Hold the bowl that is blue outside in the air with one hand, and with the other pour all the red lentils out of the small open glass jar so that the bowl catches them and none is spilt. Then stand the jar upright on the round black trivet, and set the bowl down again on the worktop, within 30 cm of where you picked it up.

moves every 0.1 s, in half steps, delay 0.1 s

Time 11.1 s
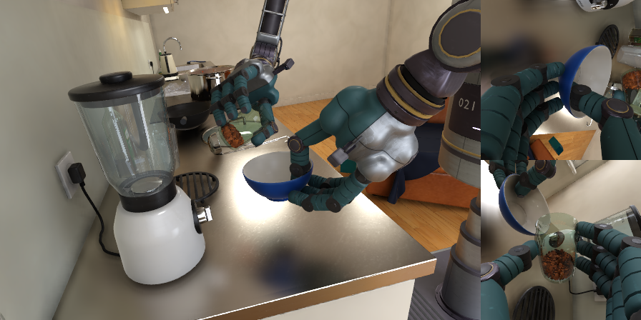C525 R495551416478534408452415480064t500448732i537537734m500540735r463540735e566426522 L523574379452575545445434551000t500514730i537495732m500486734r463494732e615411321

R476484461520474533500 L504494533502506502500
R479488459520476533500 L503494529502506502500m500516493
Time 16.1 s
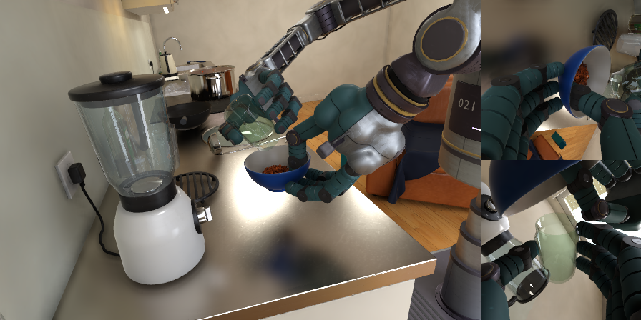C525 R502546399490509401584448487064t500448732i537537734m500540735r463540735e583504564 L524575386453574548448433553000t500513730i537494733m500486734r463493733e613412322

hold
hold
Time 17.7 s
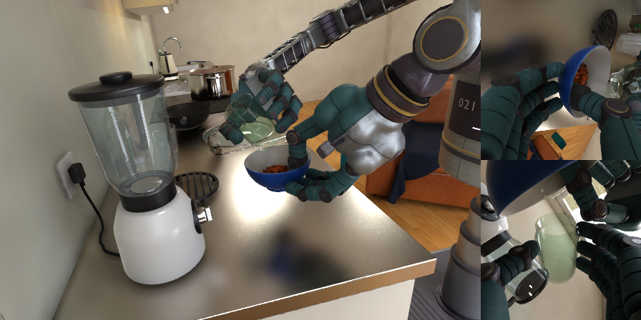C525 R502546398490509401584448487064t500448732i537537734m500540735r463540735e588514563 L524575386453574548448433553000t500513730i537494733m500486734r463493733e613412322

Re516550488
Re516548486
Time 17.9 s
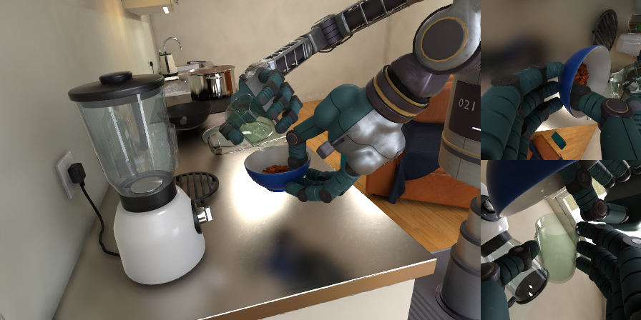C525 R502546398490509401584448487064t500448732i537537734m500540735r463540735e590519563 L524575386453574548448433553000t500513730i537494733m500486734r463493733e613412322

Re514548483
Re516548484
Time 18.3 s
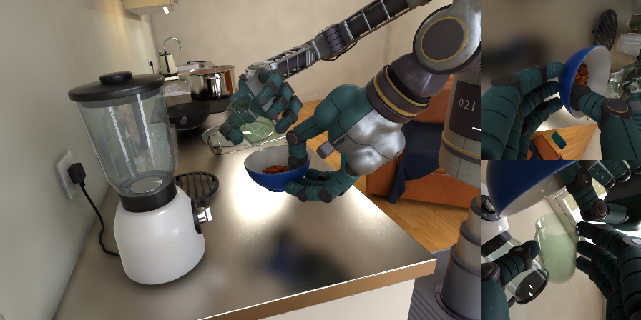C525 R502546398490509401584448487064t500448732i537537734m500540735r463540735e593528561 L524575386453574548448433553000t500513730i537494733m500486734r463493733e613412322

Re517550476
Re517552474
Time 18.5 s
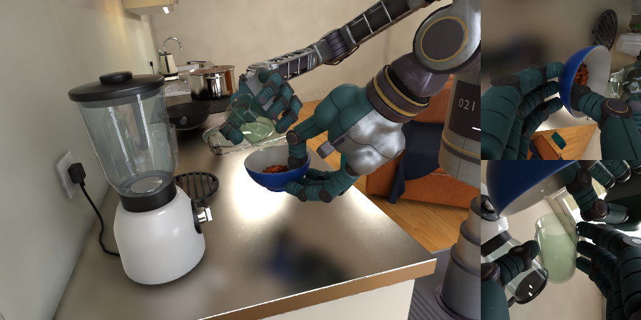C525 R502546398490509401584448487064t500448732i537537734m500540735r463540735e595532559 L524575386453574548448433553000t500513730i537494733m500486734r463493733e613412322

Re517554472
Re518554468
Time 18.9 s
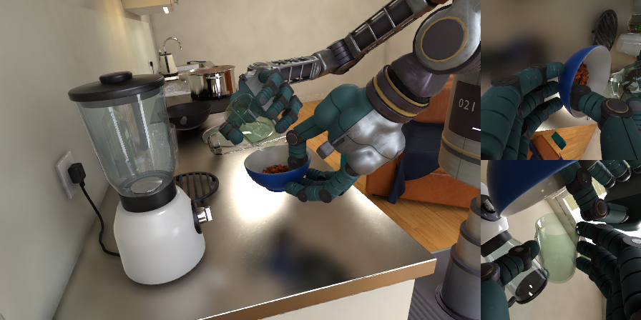C525 R502546398490509401584448487064t500448732i537537734m500540735r463540735e600542554 L524575386453574548448433553000t500513730i537494733m500486734r463493733e613412322

R502496498e519552460
Re519552456
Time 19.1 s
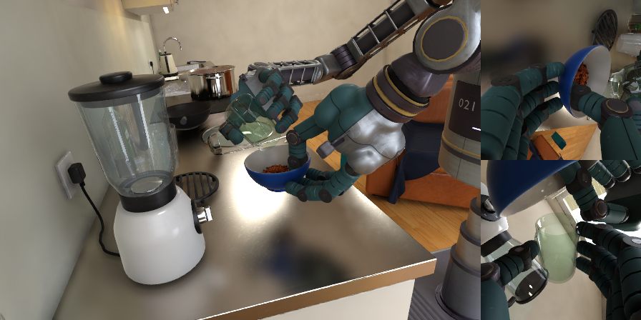C525 R502546398490509401584448487064t500448732i537537734m500540735r463540735e601545553 L524575386453574548448433553000t500513730i537494733m500486734r463493733e613412322

R502496500e517548456
R498494502503502494500e503520476
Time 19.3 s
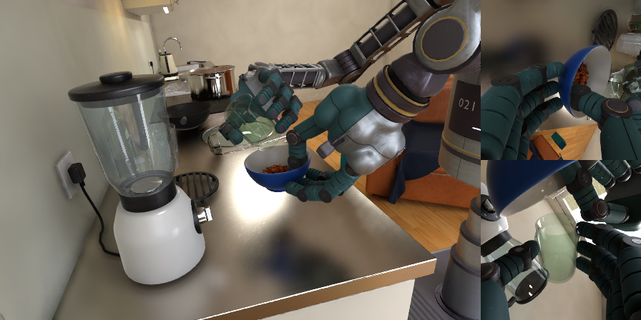C525 R502546398490509401584448487064t500448732i537537734m500540735r463540735e604552547 L524575386453574548448433553000t500513730i537494733m500486734r463493733e613412322

R496492502506502485500e481482504
R489486505511504475500e461446526
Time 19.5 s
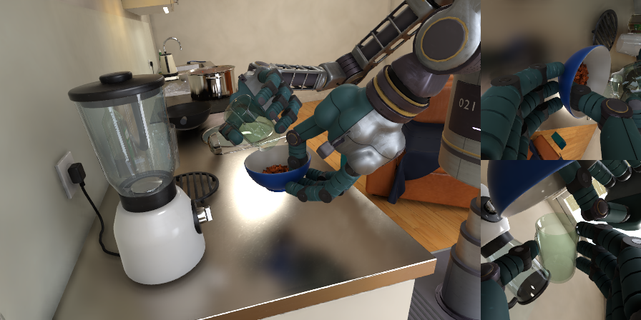C525 R502546398490511401581444485064t500448732i537537734m500540735r463540735e603551547 L524575386453574548448433553000t500513730i537494733m500486734r463493733e613412322

R485488506518506466500e450422534
R485486510521508460500e441404538
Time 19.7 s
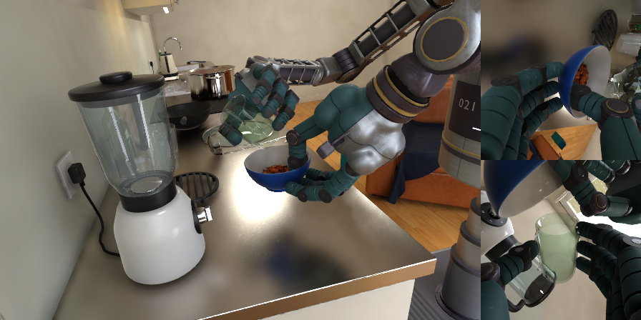C525 R500546399490518402573435480064t500448732i537537734m500540735r463540735e598544551 L524575386453574548448433553000t500513730i537494733m500486734r463493733e613412322

R482484512521510454500e438392535
R480486516522512452500e440388529 L502496496
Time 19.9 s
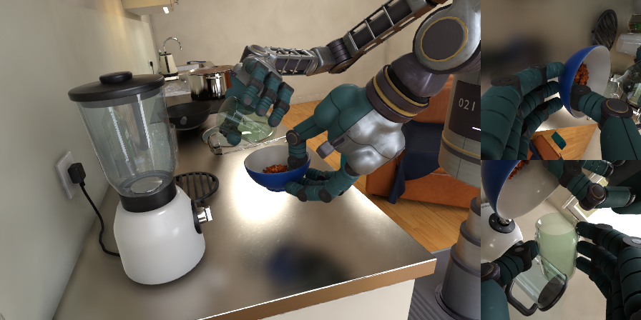C525 R498545400490527404561426473064t500448732i537537734m500540735r463540735e593533555 L524575386453574548448433553000t500513730i537494733m500486734r463493733e613412322

R477486522519516454500e447396520 L503496494
R475488527505520458500e478444514 L503496490
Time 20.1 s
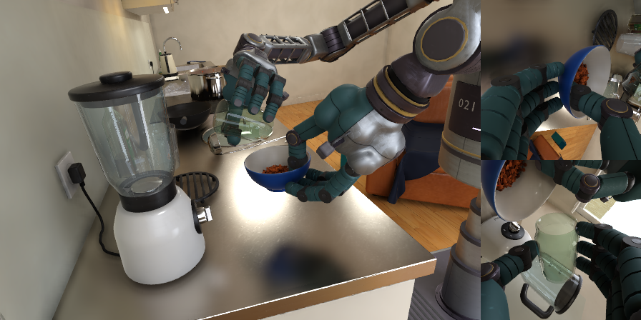C525 R495544402490535407545418464064t500448732i537537734m500540735r463540735e587522558 L523575386453574548448433553000t500513730i537494733m500486734r463493733e614412322

R472492533490524463500e509498511 L503498488502498502500
R470498537475528469500 L502498484
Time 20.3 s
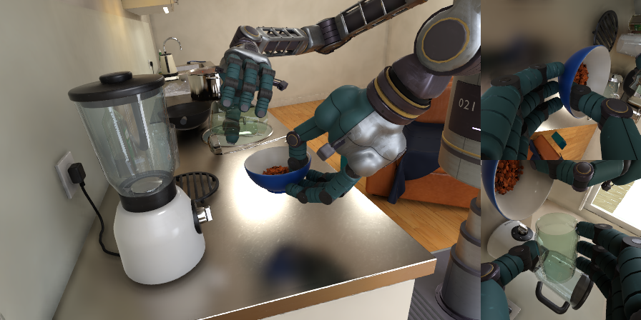C525 R492544405487535407530412463064t500448732i537537734m500540735r463540735e588520560 L523575385453574548448433553000t500513730i537494733m500486734r463493733e614412322

R467502539469530472500 L504500482502496502500
R470506537465530472500 L502500480
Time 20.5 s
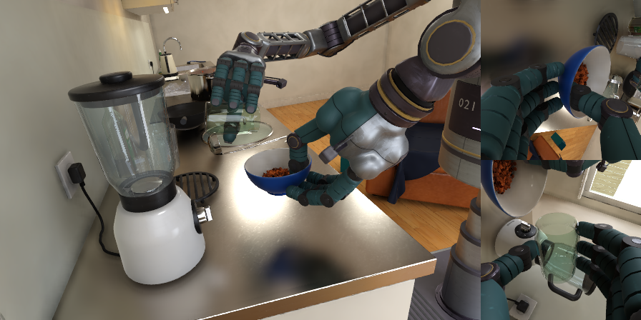C525 R488544409480527406516406470064t500448732i537537734m500540735r463540735e593526561 L523576383452574548448433552000t500513730i537494733m500486734r463493733e614413321

R470508533465532472500 L503500478500496502500t500485493i500502500m500522490
R472512529467532472500 L501502476500496502500
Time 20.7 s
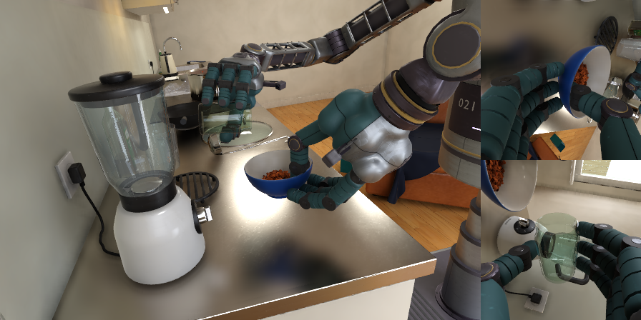C525 R484545413472518406503402481064t500448732i537537734m500540735r463540735e599534562 L523576381452574547447433552000t500513730i537494733m500486734r463493733e615413320

R475512525467532472500 L503504474500494502500
R477514526467532472500 L503506472502494502500
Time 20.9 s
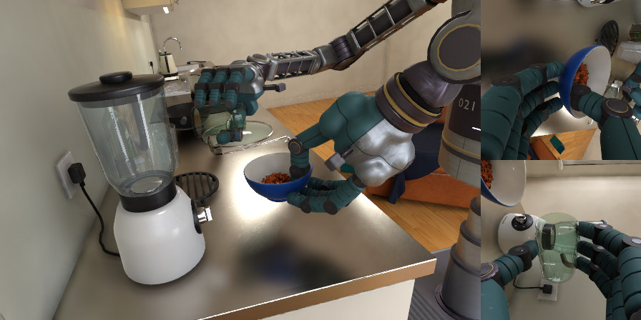C525 R481546416463510408490401493064t500448732i537537734m500540735r463540735e604540561 L523577378451574546446433551000t500513730i537494733m500486734r463493733e615414319

R479516524467532472500e553566480 L503506472502494502500
R479516522467532472500e549560479 L501506472500492502500
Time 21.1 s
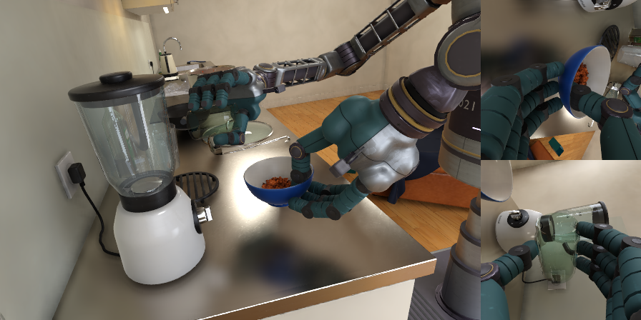C525 R478548418453504412480402506064t500448732i537537734m500540735r463540735e610546560 L523578375450574545445433550000t500513730i537494733m500486734r463493733e616415318

R480514520467532472500e541550481 L503508474500492502500
R482514518467532472500 L503508476500494502500
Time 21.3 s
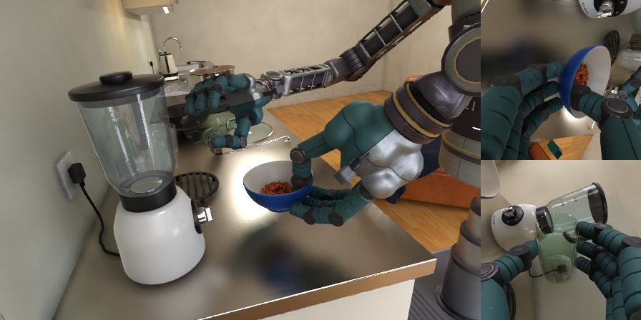C525 R475550421444499417471407521064t500448732i537537734m500540735r463540735e615551559 L523580372448574543444433548000t500513730i537494733m500486734r463493733e616416317

R480516518467532472500 L503508478500494502500
R482516516467530472500 L502508480
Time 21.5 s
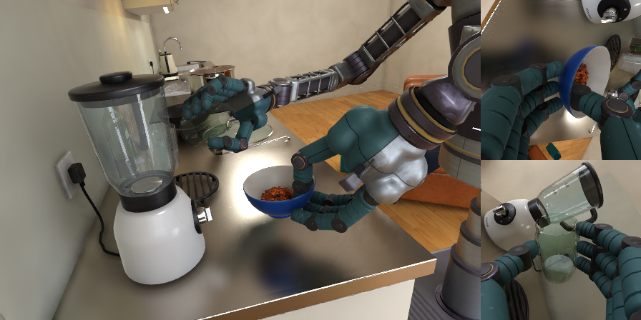C525 R473552423436496423466412532064t500448732i537537734m500540735r463540735e617553558 L523580370448574542444433548000t500513730i537494733m500486734r463493733e616416316

R480518518467530470500 L504512482500496502500
R482520516467530470500 L502510484500496502500
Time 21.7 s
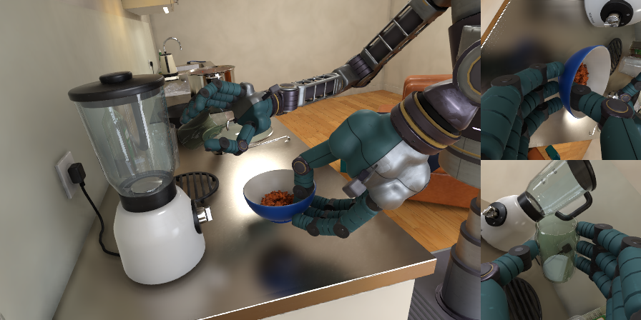C525 R469554425426495433460423550064t500448732i537537734m500540735r463540735e620557556 L523583368447574541443433547000t500513730i537494733m500486734r463493733e616418315

R482520514469532470500e483498490 L503510488500494502500
R482522514469532470500e469486492 L501510490
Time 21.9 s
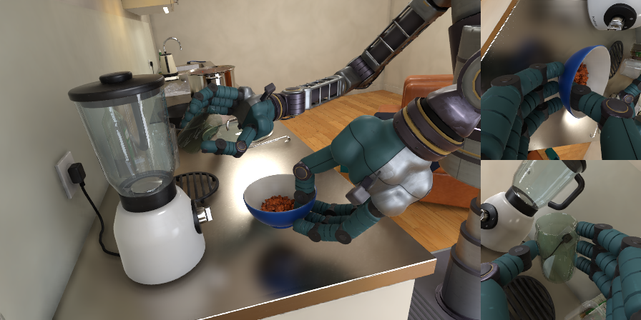C525 R467557427418496443459434563064t500448732i537537734m500540735r463540735e619557555 L523584366446574540442433546000t500513730i537494733m500486734r463493733e615419315

R482520514469530472500e457478491 L503510492500496502500
R482524514469530472500e451476486 L503508492
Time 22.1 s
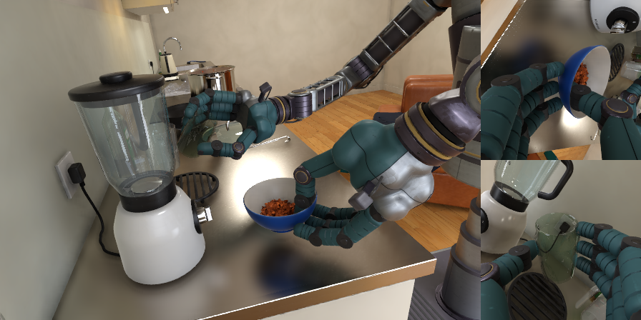C525 R465560430412499453461447575064t500448732i537537734m500540735r463540735e616556554 L523586365445574539442433546000t500513730i537494733m500486734r463493733e614420315

R482526512469530470500e446474482 L502508496
R483528510469530470500e440472475 L502508496502498502500
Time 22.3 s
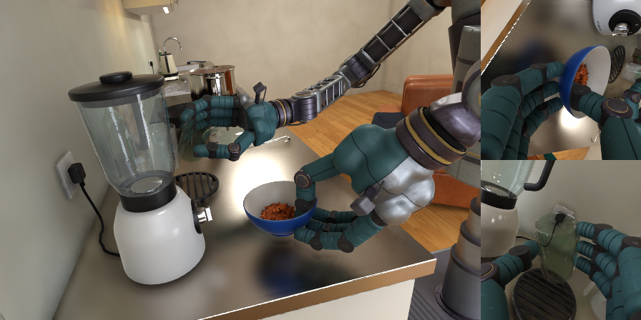C525 R462564431407503463464461585064t500448732i537537734m500540735r463540735e611554553 L523587365445574539442433545000t500513730i537494733m500486734r463493733e614421315

R483530510469532470500e437470471 L502506498
R483534510469532470500e435470466 L504504498500498502500
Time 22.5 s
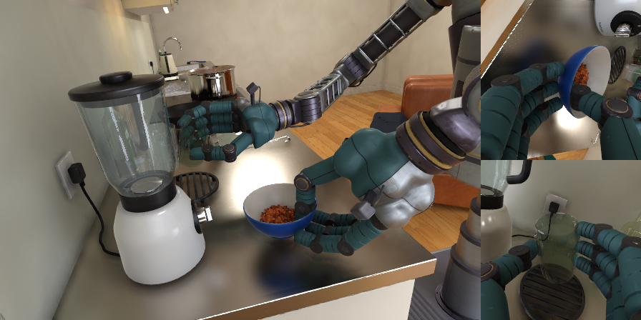C525 R460568433404509472471475592064t500448732i537537734m500540735r463540735e606551550 L523589364445574539441432545000t500513730i537494733m500486734r463493733e613422315

R485538508471530471500e436470464 L502502500500498502500
R487540509475526473500e444472465 L504502500
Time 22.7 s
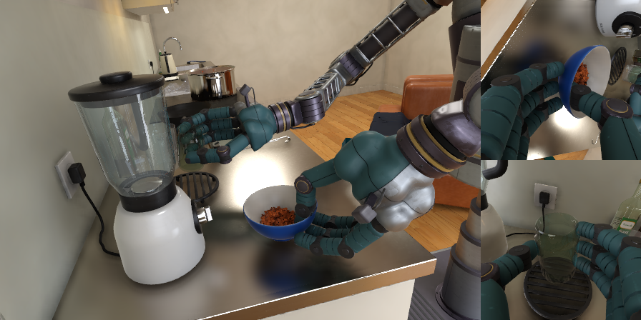C525 R458572435403517481479489597064t500448732i537537734m500540735r463540735e600549547 L523589364444574538441432545000t500513730i537494733m500486734r463493733e613423315

R489540507478520477500e453476468 L504502500
R491542505487512486500e462474480
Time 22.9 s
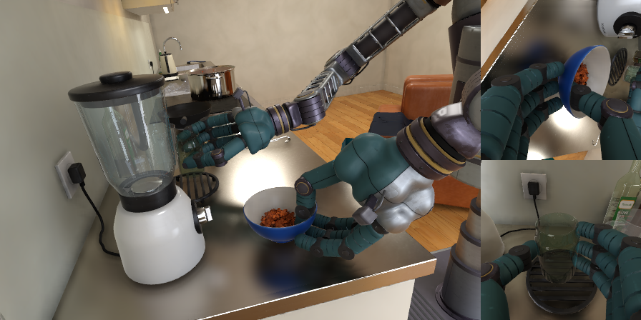C525 R457577436404524487487498599064t500448732i537537734m500540735r463540735e596547544 L523590364444574538441432544000t500513730i537494733m500486734r463493733e612423315

R496544504e467472490
R500538504e472474495
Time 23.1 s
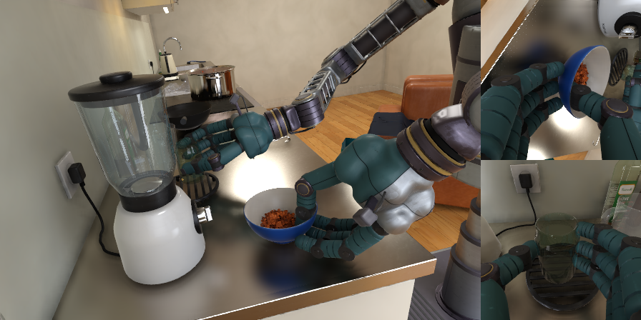C525 R456583436404525489489501599064t500448732i537537734m500540735r463540735e593544543 L523590364444574538441432544000t500513730i537494733m500486734r463493733e612423315

R502524502e478480495
R502510502e487488494
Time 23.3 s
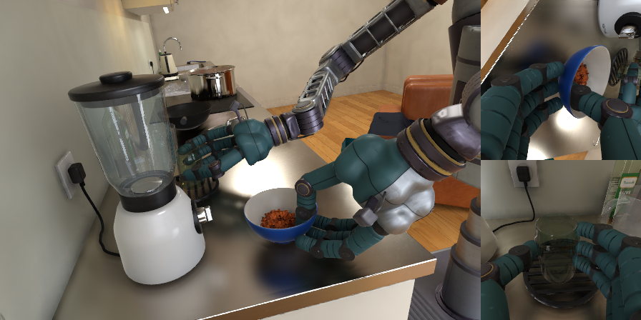C525 R456586436404525489489500599064t500448732i537537734m500540735r463540735e591543543 L523590364444574538441432544000t500513730i537494733m500486734r463493733e612423315

R504500500500500498500e491492495
Re494496495
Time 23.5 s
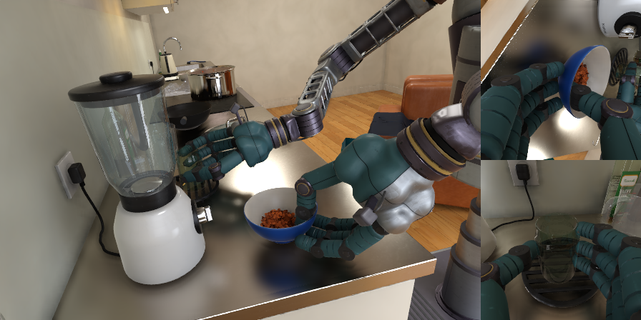C525 R456586436404525489489500599064t500448732i537537734m500540735r463540735e591542543 L523590364444574538441432545000t500513730i537494733m500486734r463493733e612423315

L502496500
hold
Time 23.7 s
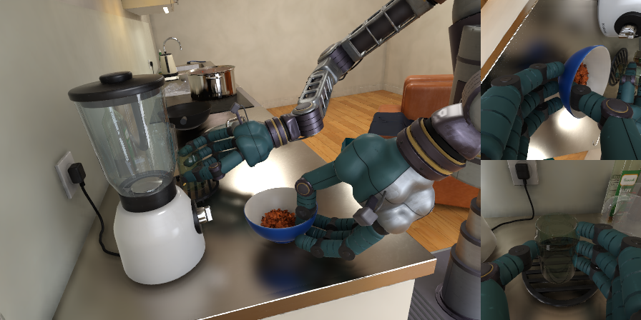C525 R456586436404525489489500599064t500448732i537537734m500540735r463540735e591541543 L523590364444574538441432545000t500513730i537494733m500486734r463493733e612423315

hold
R502496502
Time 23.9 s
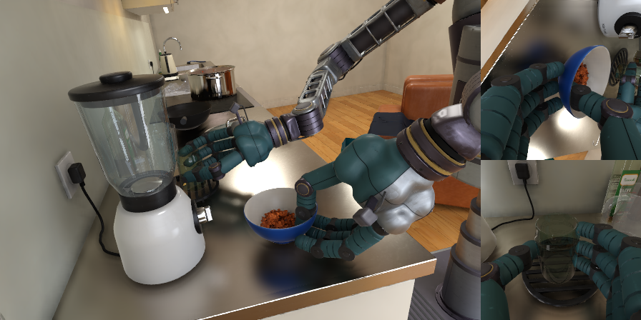C525 R456586436404526489489500599064t500448732i537537734m500540735r463540735e591541543 L523590364444574538441432545000t500513730i537494733m500486734r463493733e612424315

hold
Li500502499m500522489r500500501
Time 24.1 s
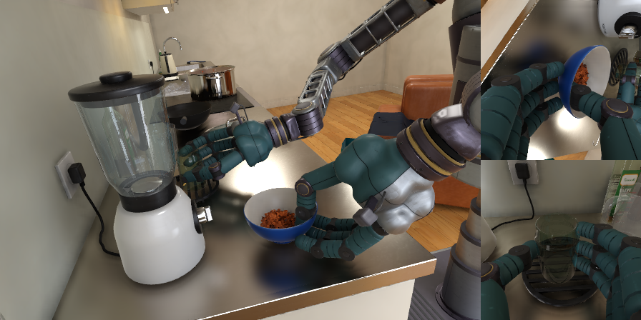C525 R456586436404526489489500599064t500448732i537537734m500540735r463540735e590541543 L523590364444574538441432544000t500513730i537494733m500486734r463493733e612424315

R502496500
hold
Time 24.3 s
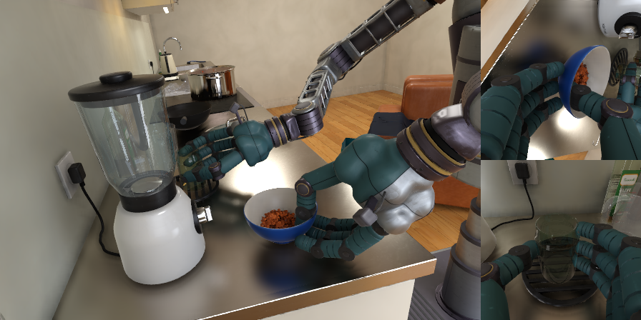C525 R456586436404526489489500599064t500448732i537537734m500540735r463540735e591541543 L523590364444574538441432545000t500513730i537494733m500486734r463492734e612423315

Lr500502499
hold
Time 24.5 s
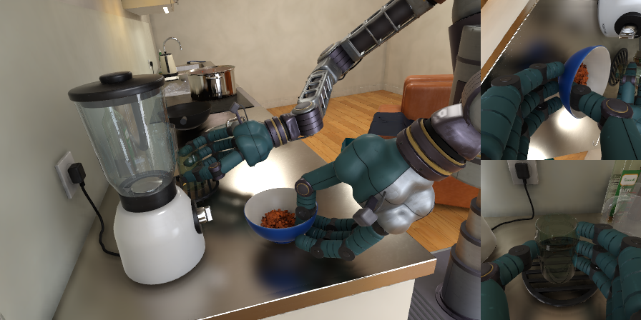C525 R456586436404526489489500599064t500448732i537537734m500540735r463540735e590541543 L523590364444574538441432545000t500513730i537494733m500486734r463492734e612423315

R502496502
Rt500517496i500492498m500490497r500490497
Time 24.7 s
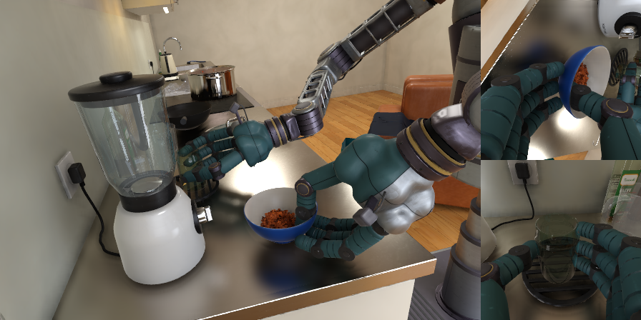C525 R456586436404526489489500599064t500448732i537537734m500540735r463540735e590541543 L523590364444574538441432545000t500513730i537494733m500486734r463492734e612423315

Rt500506499i500497499m500497499r500497499 L502500502
Rt500499500i500501500m500501500r500501500 L502504500
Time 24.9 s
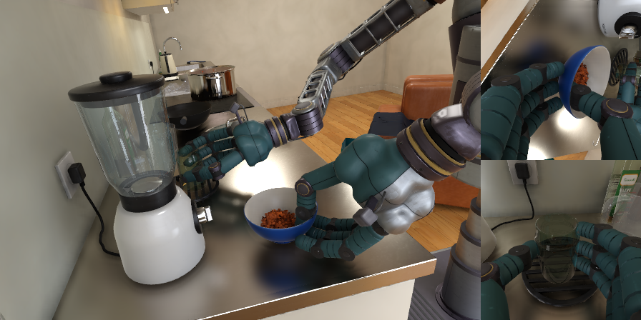C525 R456586436404526489489500599065t500447732i537537734m500540735r463540735e591541543 L523591364444574538441432545000t500513730i537494733m500486734r463492734e612424315

Rt500499500i500502500m500501500r500501500 L502510500500498502500
Rt500499500i500502500m500502500r500502500 L504512500
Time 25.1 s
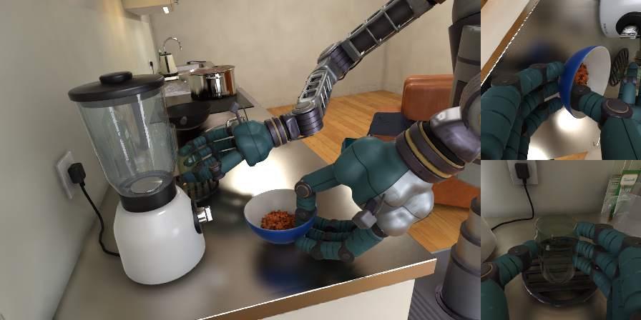C525 R456586436404526489489500599068t500445732i537538734m500541735r463541735e591541543 L523592364444574538441433544000t500513730i537494733m500486734r463492734e611425316

Rt500498500i500502500m500502500r500502500 L504512502
Rt500495500i500507500m500507500r500507500 L502508500
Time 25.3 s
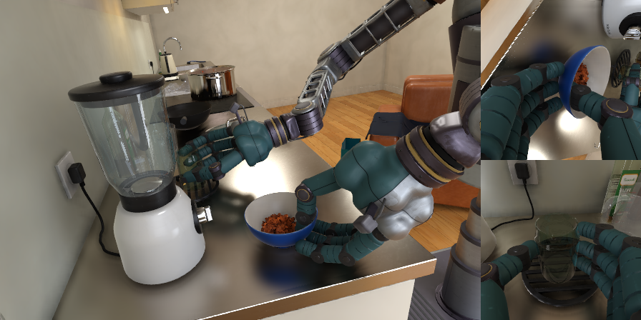C525 R456586436404526489489500599069t500445732i537539734m500543735r463543735e591541543 L523594364444574537441432544000t500513730i537494733m500486734r463492734e610426316

Rt500488500i500518500m500515500r500515500 L502506500500500500500
Rt500484500i500522500m500519500r500519500 L504504500
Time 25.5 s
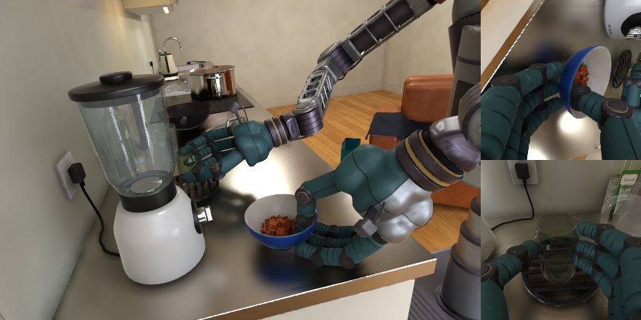C525 R456586436404526489489500599080t500441732i537546734m500549735r463549735e591541543 L523595364444574537441433544000t500513730i537494733m500486734r463493734e609427316

Rt500482500i500522500m500520500r500520500
Rt500489500
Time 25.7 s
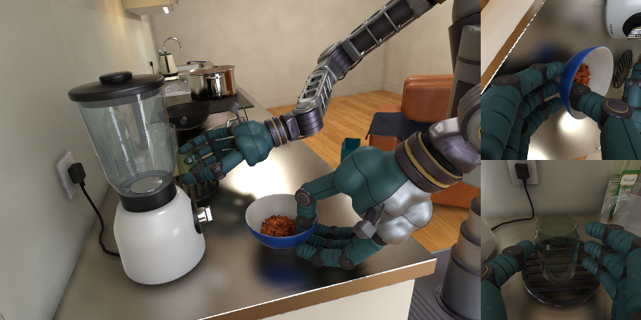C525 R456586436404526489489500599103t500430732i537561735m500561735r463561735e591541543 L523595364444574537441433544000t500513730i537494733m500487734r463493733e609427316

Rt500496500i500508500
Rt500501500 L502498500
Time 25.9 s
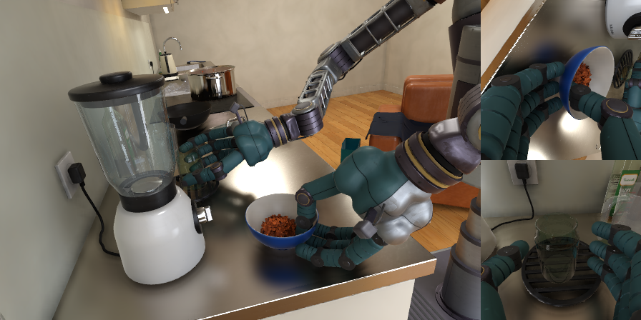C525 R456586436404526489489500599114t500426732i537567735m500568735r463568735e591541543 L523596364444574537441433544000t500513730i537494733m500487734r463493733e609427316

Rt500503500
Rt500503500
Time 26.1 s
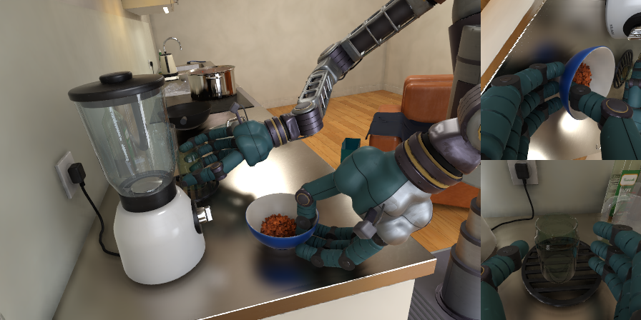C525 R456586436404526489489500599113t500426732i537568735m500568735r463568735e591541543 L523596364444574537441433544000t500513730i537494733m500487734r463493733e609428316

hold
hold
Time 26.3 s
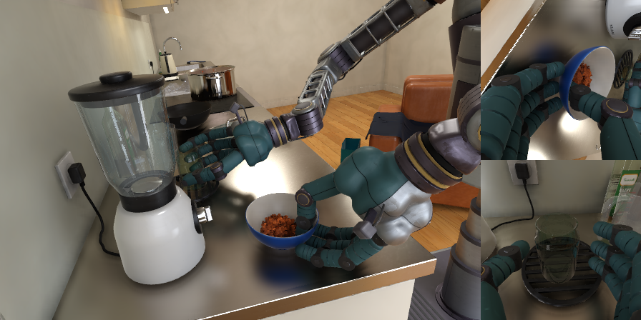C525 R456586436404526489489500599112t500428732i537568735m500568735r463568735e591541543 L523596364444574537441433544000t500513730i537494733m500487734r463493733e609428316

hold
L502494500
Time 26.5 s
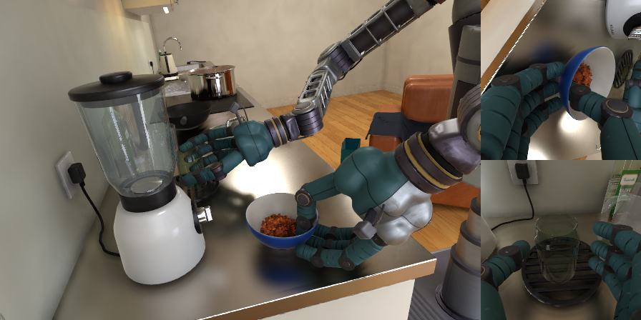C525 R456586436404526489489500599112t500428732i537568735m500568735r463568735e591541543 L523596364444574537441433544000t500513730i537494733m500487734r463493733e609428316

hold
hold
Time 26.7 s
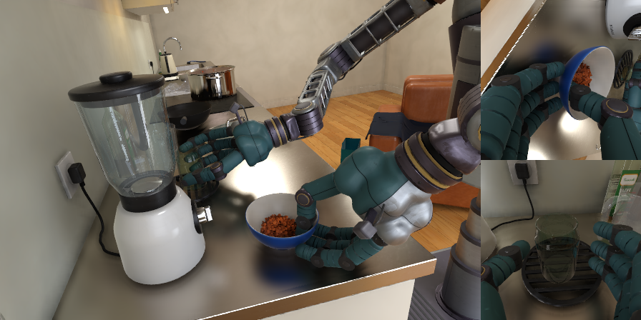C525 R456586436404526489489500599112t500428732i537568735m500568735r463568735e591541543 L523595364444574537441433544000t500513730i537494733m500486734r463493733e609427316

Li500502500m500522490r500502499
hold
